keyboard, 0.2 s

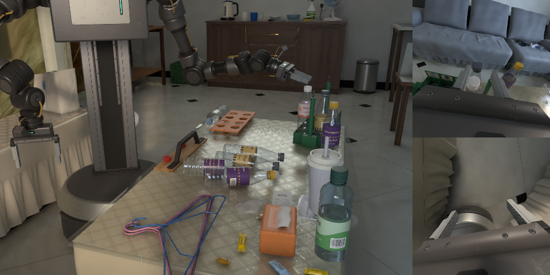R -542 484 1134, 0 100 0, -97 0 -24, 110. L 405 309 1545, 87 30 -39, -41 3 -91, 46. Base. Camera 584, 0 34 94, 100 1 0

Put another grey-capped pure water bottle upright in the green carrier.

L> a4 r6 s25 i2 q2 j6
